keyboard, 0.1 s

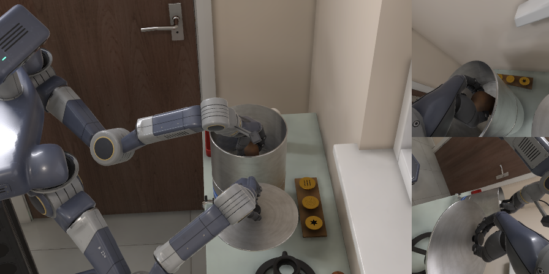R 53 1268 1056, 47 87 17, -34 0 94, 24, tips 15 27 124, 24 64 125, 5 66 124, -10 43 56, -22 41 51. L 53 1275 1266, 0 100 0, -65 0 -76, 38, tips 13 -21 124, 24 -75 125, 5 -74 125, -9 -40 60, -21 -39 55. Base. Camera 1569, -4 69 72, 100 5 0

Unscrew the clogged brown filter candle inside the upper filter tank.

R> x15 L> q5 x13 thumb -2 14 4 index 1 -9 1 middle 0 -7 2 ring 0 0 1
